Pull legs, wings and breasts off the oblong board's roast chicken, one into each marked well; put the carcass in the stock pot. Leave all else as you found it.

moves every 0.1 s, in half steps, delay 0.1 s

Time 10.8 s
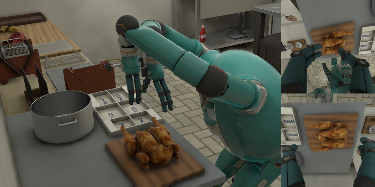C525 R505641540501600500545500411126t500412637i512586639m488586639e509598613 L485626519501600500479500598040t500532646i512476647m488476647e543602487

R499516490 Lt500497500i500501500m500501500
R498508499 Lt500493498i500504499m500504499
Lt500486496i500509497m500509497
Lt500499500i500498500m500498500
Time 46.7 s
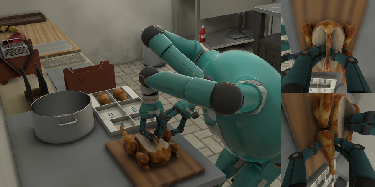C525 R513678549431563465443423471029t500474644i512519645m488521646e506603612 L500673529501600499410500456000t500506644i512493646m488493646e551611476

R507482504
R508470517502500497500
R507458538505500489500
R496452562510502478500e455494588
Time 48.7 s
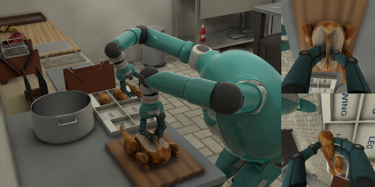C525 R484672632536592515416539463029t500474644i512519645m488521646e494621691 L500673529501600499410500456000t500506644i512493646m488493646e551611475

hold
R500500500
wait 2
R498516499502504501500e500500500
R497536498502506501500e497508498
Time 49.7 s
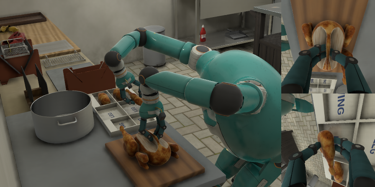C525 R483682631537592515415540466029t500474644i512519645m488521646e493625691 L500673529501600499410500456000t500506644i512493646m488493646e551611475

hold
R500502500
hold
hold
R500500500t500523492i500484495m500483494
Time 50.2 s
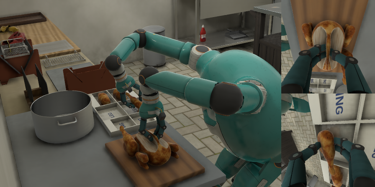C525 R483686631536592515414539466029t500474644i512519645m488521646e493626691 L500673529501600499410500456000t500506644i512493646m488493646e551611475

R500502500t500508498i500495499m500494499
R500500500t500499500i500501500m500501500
Rt500498500i500502500m500502500
Rt500498500i500503500m500502500
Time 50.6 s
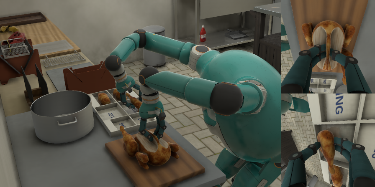C525 R483686631537592515415539466033t500471645i512521646m488523647e493626691 L500673529501600499410500456000t500506644i512493646m488493646e551611475

R500498500t500497500i500503500m500503500
Rt500491500i500512500m500512499
Rt500490500m500513499
Rt500495500m500512499
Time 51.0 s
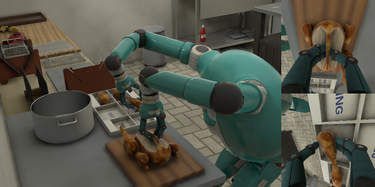C525 R483686631537592515415539466043t500467645i512526646m488528647e493626691 L500673529501600499410500456000t500506644i512493646m488493646e551611475

Rt500501501i500504501
hold
R498494499t500491500i500511500m500511499
R495482497t500482500i500519500m500521499
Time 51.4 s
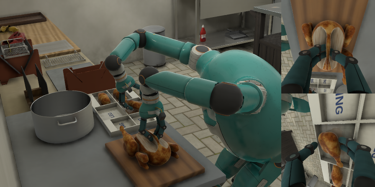C525 R483685631537592515415539466058t500464646i512535647m488541646e493626691 L500673529501600499410500456000t500506644i512493646m488493646e551611475

R491468492499500502500t500480500i500520500m500519500
R488454482495496504500m500509501 Lt500477487i500526484
R496452466490488508500m500500501
R512464448482480512500m500497501
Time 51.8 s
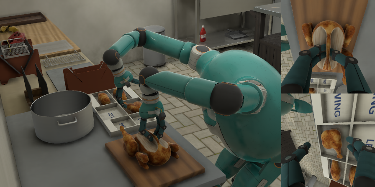C525 R481677628534593513414536463098t500443646i512556647m488560646e492624689 L500673529501600499410500456000t500506644i512493646m488493646e551611475

R530478431475470520500
R543490418472464525500e497482482
R547496412471460527500
R548496410472458529500
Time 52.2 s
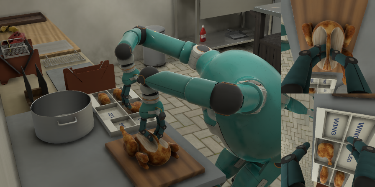C525 R487674615520598504420518442098t500442646i512557647m488558647e492620686 L500672529501600499410500456000t500506644i512493646m488493646e551611475

R550498411475458531500
R550498411478458534500
R550498411480458535500e488482438
R550498411482458536500e490480427
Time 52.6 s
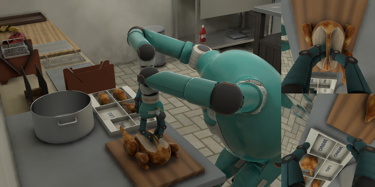C525 R499673592494599486447485417098t500442646i512557647m488558647e489618676 L500673529501600499410500456000t500506644i512493646m488493646e551611475

R550498411485458538500e492478416
R548498410487460539500
R548498410490460541500
R550500411492462542500
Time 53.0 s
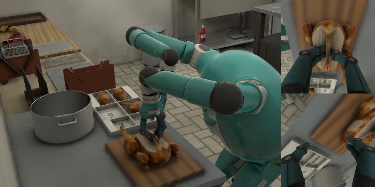C525 R510673572473592470482465408098t500442646i512557647m488558647e488613657 L500673529501600499410500456000t500506644i512493646m488493646e551611476

R550498411494464543500
R548498410496464547500e542468379
R546500413499468547500
R543502418500472545500
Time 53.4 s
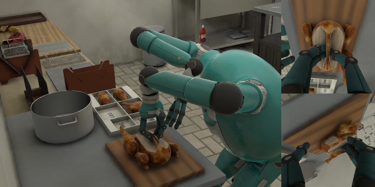C525 R519672555456580458516462409098t500442646i512557647m488558647e494608631 L500672529501600499410500456000t500506644i512493646m488493646e551611476

R533504431501478536500
R517508447500484526500
R504510467500490514500
R495508485
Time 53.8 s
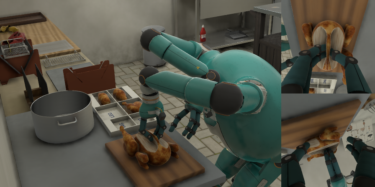C525 R526673539443565450542470414098t500442646i512557647m488558647e505606612 L500673529501600499410500456000t500506644i512493646m488493646e551611476

R494506494
Lt500477486m500519490
hold
hold
R493508496
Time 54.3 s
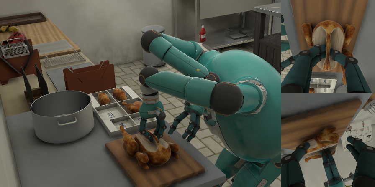C525 R525674537443565449543471415098t500442646i512557647m488558647e505607610 L500673529501600499410500456000t500506644i512493646m488493646e551611475

R485518486502500501500
R478528479503500499500
R473534475503500499500
R474532478e495520492
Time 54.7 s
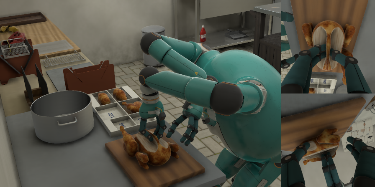C525 R523677535443565450543472414098t500442646i512557647m488558647e504609609 L500673529501600499410500456000t500506644i512493646m488493646e551611475

R479524481e499510494
R489514488e498510496
R494508494e499506497
R497504498e497504501
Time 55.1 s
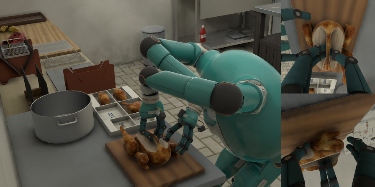C525 R518683531443566450543472414098t500442646i512557647m488558647e504613608 L500672529501600499410500456000t500506644i512493646m488493646e551611475

Re499500502
hold
hold
Rt500504500i500497500m500497500
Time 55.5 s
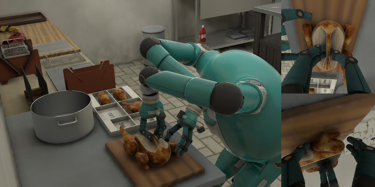C525 R518684530443566450543472414098t500442646i512557647m488558647e504613608 L500673529501600499410500456000t500506644i512493646m488493646e551611475

Rt500512500i500489500m500489500
Ri500489500m500489500
Rt500508500i500489500m500489500
Rt500504500i500489500m500489500
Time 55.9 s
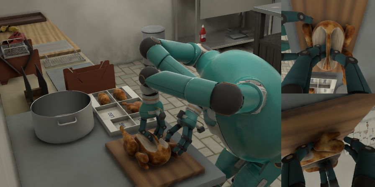C525 R518684530443566450543472414078t500452646i512547647m488548647e504613608 L500673529501600499410500456000t500506644i512493646m488493646e551611475

Rt500504500i500488500m500488500
Rt500505500i500488500m500498500
Rt500501500i500497500m500497500
Rt500515498i500489498m500487498
Rt500527495i500479496m500477496
Rt500531493i500475494m500474494
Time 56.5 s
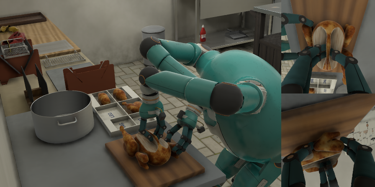C525 R518684530443566450543472414066t500456646i512539647m488540647e504613608 L500673529501600499410500456000t500506644i512493646m488493646e551611475

R502500501497500498500t500534491i500471493m500470493
R503500502491500496500m500470493
R502500504484500492500t500533491
R505500503479498489500t500532491i500475493m500472493
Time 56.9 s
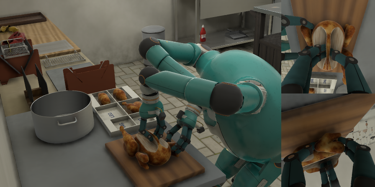C525 R518684530444565448543468415056t500461645i512533646m488536646e503614608 L500673529501600499410500456000t500506644i512493646m488493646e551611475

R505502503480500490500
R505500503484500492500t500533490i500473493m500476494
R505498503489500495500m500480495
R505500503
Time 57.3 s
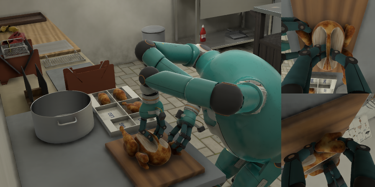C525 R519684531449561439540454421050t500462645i512532646m488528645e498618612 L500672529501600499410500456000t500506644i512493646m488493646e551611475

R504500500498500499500m500483496
hold
hold
hold
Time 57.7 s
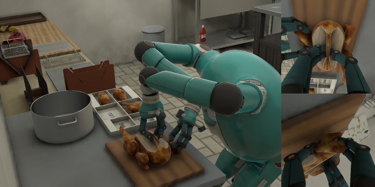C525 R520684531450561438540453421050t500462645i512532646m488526645e498618613 L500672529501600499410500456000t500506644i512493646m488493646e551611475

R506490506i500472493m500485497
R511478516501500498500
R507466538507500493500
R494458561515500488500e486456562 L500498500
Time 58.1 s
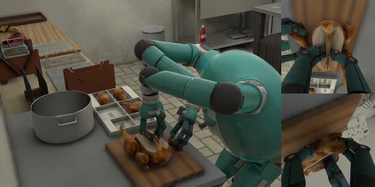C525 R521681534450562439539453421049t500462645i512532646m488525645e498617614 L500672529501600499410500456000t500506644i512493646m488493646e551611475

R475456584522502481500e477450599 L500492500
R457462601528502475500e475456627 L500484500
R447468611530502472500e478472641 L500472500499502502500
R448474614531502470500i500473493m500488497 L502464501499508502500
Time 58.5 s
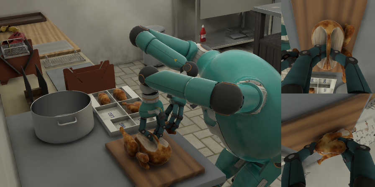C525 R514672553460578451532462413049t500462645i512532646m488525645e493607634 L500671529501600499410500456000t500507644i512493646m488493646e551610476

R448484614534504469500 L501468503500522500500
R445490615534504469500 L499470502500536500500
R444496616533502471500 L499478502500546500500
R445502615533502471500 L502488501500552500500
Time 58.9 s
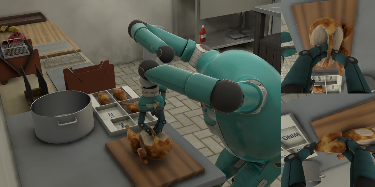C525 R504669575476592470524476406049t500462645i512532646m488525645e491607662 L500666529501600498404500471000t500507645i512495645m488493646e552609476

R447510611533504471500e511518569 L502494501500556500500e501502498
R452518600531504475500e509516553 L500494500501558498500
R465524577524502482500 L500494500503558499500t500475484i500524485
R478526550515502488500 L502494501502556501500
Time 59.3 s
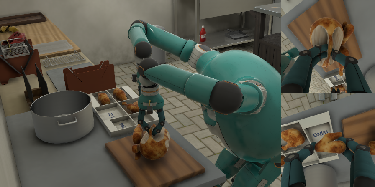C525 R492672601496600495519495402049t500462645i512532646m488525645e492611678 L500665529501600498401501517000t500507645i512495645m488493646e551610476

R489522524509500494500 L503494499500556500500
R497514508 L501494498500556500500
R499508502502500501500 L500494500501554498500e500500500
L500494500501550498500
